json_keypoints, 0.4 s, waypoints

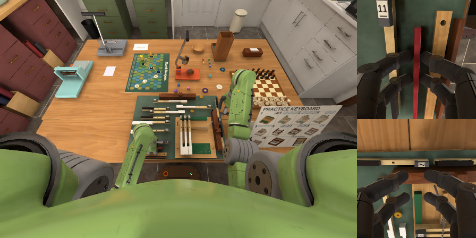R 474 -279 933, 0 0 -100, -100 0 0, 21, tips 18 -18 146, 18 18 147, -18 18 147, -18 -18 147. L 267 150 832, 0 0 -100, -100 -1 0, 7, tips 18 12 146, 18 -12 146, -18 -12 146, -18 11 147. Base. Head 0 63. Camera 94 0 1564, 45 0 -89, 0 -100 0
{"right": {"points": [474.5, -279.0, 1053.2, 494.6, -279.4, 933.2, 454.0, -279.4, 933.2], "thumb": [18.4, -18.2, 146.3], "index": [18.4, 18.4, 146.7], "middle": [-18.4, 18.4, 146.7], "ring": [-18.4, -18.4, 146.7]}, "left": {"points": [266.8, 149.3, 951.7, 253.5, 149.4, 831.6, 280.7, 149.7, 831.7], "thumb": [18.2, 11.5, 146.1], "index": [18.4, -11.8, 145.8], "middle": [-18.4, -11.7, 146.2], "ring": [-18.4, 11.3, 146.5]}, "base": [0.0, 0.0, 0.000], "head": [0.000, 1.101]}

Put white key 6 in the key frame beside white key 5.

{"right": {"points": [475.0, -279.7, 1052.7, 495.4, -280.2, 932.7, 454.3, -280.2, 932.7], "thumb": [18.4, -18.3, 146.3], "index": [18.4, 18.7, 146.8], "middle": [-18.4, 18.7, 146.8], "ring": [-18.4, -18.7, 146.8]}, "left": {"points": [267.3, 148.9, 951.3, 251.2, 149.6, 831.3, 283.3, 149.9, 831.3], "thumb": [18.2, 14.4, 146.1], "index": [18.4, -14.2, 145.9], "middle": [-18.4, -15.1, 146.1], "ring": [-18.4, 14.6, 146.4]}, "base": [0.4, -0.5, 0.000], "head": [0.000, 1.098]}
